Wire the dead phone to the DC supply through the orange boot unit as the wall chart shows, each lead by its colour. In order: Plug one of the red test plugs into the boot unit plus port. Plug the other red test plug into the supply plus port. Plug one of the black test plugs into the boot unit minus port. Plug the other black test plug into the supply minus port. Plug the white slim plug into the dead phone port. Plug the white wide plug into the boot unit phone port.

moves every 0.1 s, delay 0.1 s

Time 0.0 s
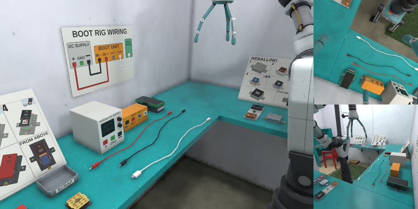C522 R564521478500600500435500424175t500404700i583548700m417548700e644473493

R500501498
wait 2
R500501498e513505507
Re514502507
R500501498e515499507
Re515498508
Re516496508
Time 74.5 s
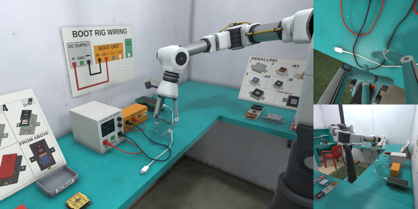C522 R495601416478595479568530567049t500553655i517510700m483510700e580517479

R488507458500481500500e483506490
R490510466500485501500
R492512473500489501500
R495510483500493500500
hold
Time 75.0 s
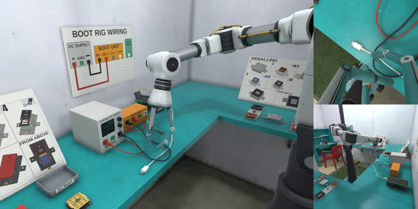C522 R491605402483595474552531580049t500553655i517510700m483510700e569520472

hold
hold
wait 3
R500501500
hold
hold
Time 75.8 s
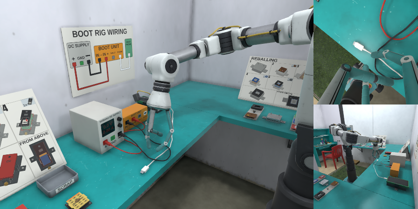C522 R491605401484595474551530580049t500553655i517510700m483510700e569521472

hold
R495509492500499500500
R491517487500498500500
R489525484500497500500
R489527485500497500500
R492527489
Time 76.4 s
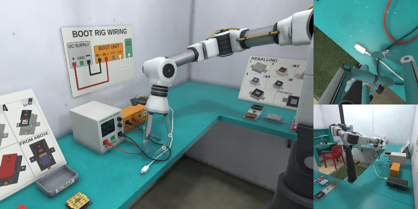C522 R488611398484595474549531581049t500553655i517510700m483510700e565525468

R495524493500498501500
R498520495
R499516497
hold
R500506499
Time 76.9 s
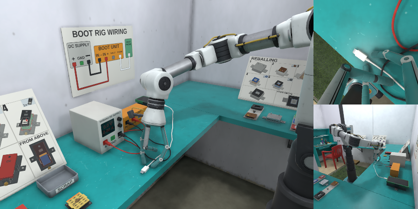C522 R486619396484595473547531582048t500553655i517509699m483509699e564529466

Ri502502501m499502501
Ri502504501m499504501
Ri503505502m499506502
Ri503506502m499507502
Ri479489492m521490492
hold
Ri484491493m515491493
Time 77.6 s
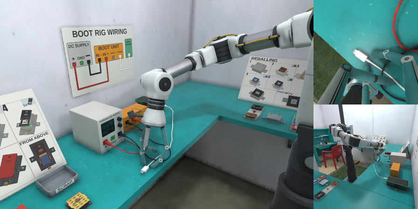C522 R487620396484595473547531582034t500553655i507505696m493505696e564530465

Ri490498496m510498496
Ri490500497m512498496
Rm514497495
Rm515497494
Rm514497494
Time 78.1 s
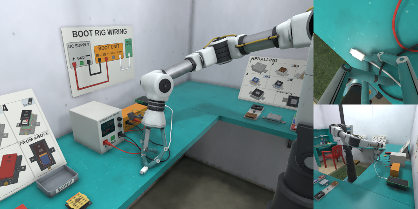C522 R486620396484595473547531582030t500553655i506501695m496501694e564530466

Ri489500496
hold
hold
R500492499
R500482500
R501472502500505500500
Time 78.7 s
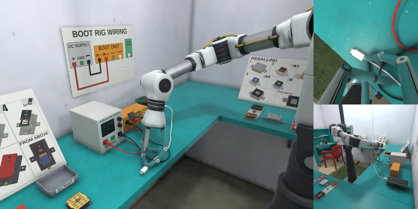C522 R486619396484595473547531582030t500553655i506501695m496501694e564528466

R502469504500509499500
R502469506500513499500
R502473507500513500500
R502483506500510500500
hold
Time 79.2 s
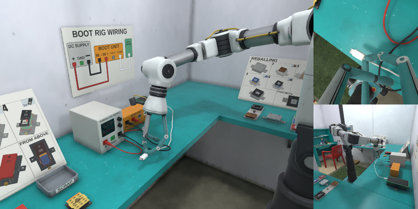C522 R487606399481595476559531575030t500553655i506501695m496501694e566521470

R501498500
hold
hold
hold
R513498491500506500500
R528495485501513500500e519490515
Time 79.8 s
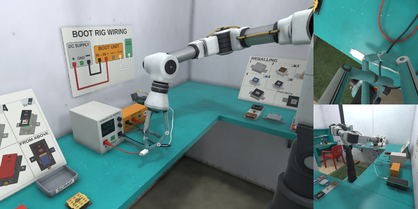C522 R488605399480595476561531573030t500553655i506501695m496501694e567521471

R543492486501519500500
R550491495500522500500
R551493509500523499500
R547493523500523499500
R540494534500523499500
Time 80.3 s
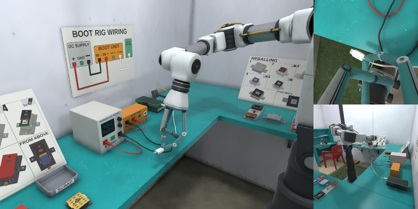C522 R506601398474595483579531552030t500553655i506501695m496502694e578517478

R533496541500524499500
R525498546500524499500e562492523
R519500549500523499500e561491520
R512501551501523500500
R507502552501523500500
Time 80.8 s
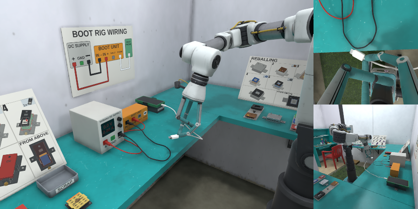C522 R518600418470595493593531521030t500553655i506501695m496502694e598514486

R502502552501523500500
R498503553501524499500
R493504553500524499500
R489505552500524500500
R484506551501523500500e520498503
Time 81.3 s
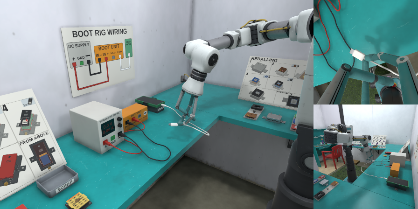C522 R518601443470595504594530488030t500553655i506501695m496502694e608514488

R480506549501523500500e512499502
R474506547501523500500e502501500
R470508544501524500500e495504499
R468510540501523500500e488507497
R467513535501521501500e485508496
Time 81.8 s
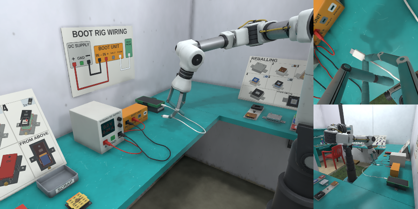C522 R508604465473595514585530456030t500553655i506501695m496502694e603514487

R469514529501519501500
R472514523501516501500
R477512518501512500500
R481509514501508500500
R488506508
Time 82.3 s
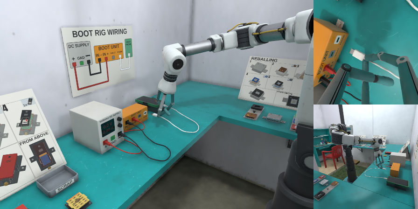C522 R496609477478595521571530437030t500553655i506501695m496502694e592518484

R494503503
R498501499500500501500
hold
hold
R493501504500498500500
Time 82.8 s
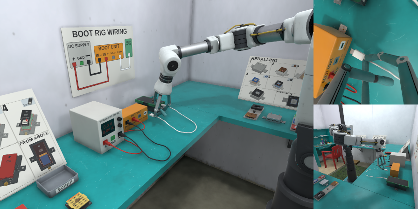C522 R494610479477595521570531435030t500553655i506501695m496502694e592518484

R487501509500497500500
R485501510
R487501508
R490500505
R492500504500499500500
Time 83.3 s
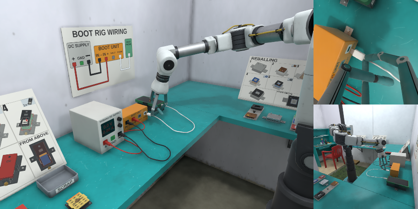C522 R489610482477595520571531437030t500553655i506501695m496502694e588519482

R493499505
R493499506500498500500
R492499506500497501500
R491499506501496501500
R490498506501496501500
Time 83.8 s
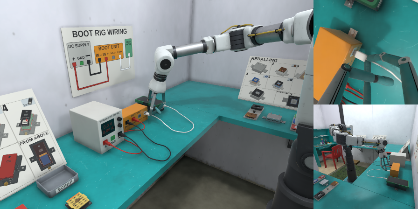C522 R487610485477595519573530439035t500553655i507506696m497507695e587519482

R489498506501497501500
R490497506i487492495
R491496504i487489494m511486493
R493496503501499501500i488487494m511484493
R494496502
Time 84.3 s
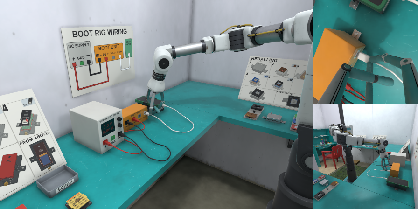C522 R486609486477595519575530442039t500553655i508510696m497512695e586519481

hold
R495497502
R498500499
R502502496
R506504492
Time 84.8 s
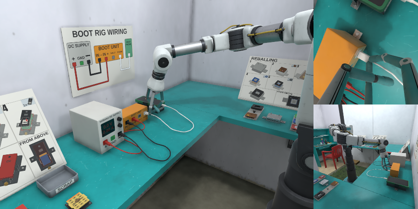C522 R486609486477595519576530442037t500553655i507509696m497510695e586519482

R508505491
R507504492500499501500
Ri489498496m512496495
Ri489502497m512500496
hold
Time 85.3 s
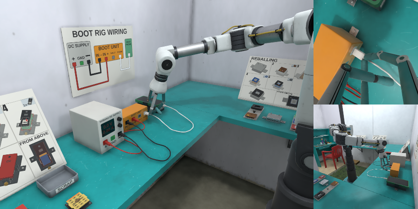C522 R488610484475595519576531443030t500553655i507498694m497499694e589519482

Ri489503497
Rm512501495
Ri510506499m487508502
Ri509505497m488507500
Ri509504497m487506501
Ri508506503m490506503
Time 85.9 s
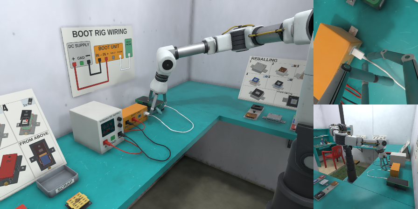C522 R488610483475595519576531443044t500553655i515503692m485506694e589519483

Ri502505505m496504504
Ri498503504m499503503
R500500498i498502504m502500502
Rm502500501
hold
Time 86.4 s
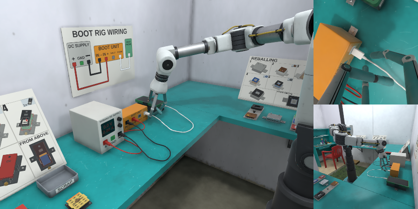C522 R488610483475595519576531443049t500553655i517510699m482510699e589519483

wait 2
R506492494
R513482488
R520470483e526483511
R525463480
R526459479
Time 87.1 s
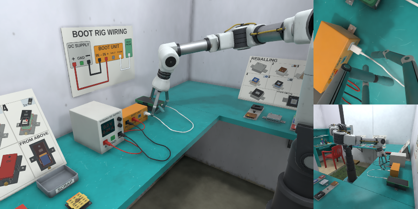C522 R493604480475595519576532443049t500553655i517510699m483510699e594514485

R526458479
R523460481
R520464483
R517468485
R515473487
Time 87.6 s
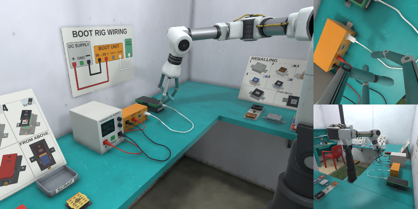C522 R503586472475595519576532443049t500553655i517510699m483510699e602506487

R509482491
hold
hold
hold
R500500499
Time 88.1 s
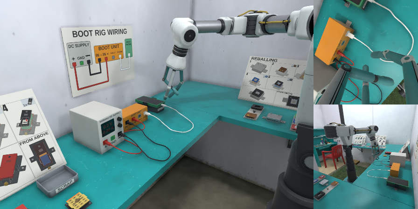C522 R506581470475595519576531443049t500553655i517510699m483510699e603504488

hold
hold
hold
hold
R500501498
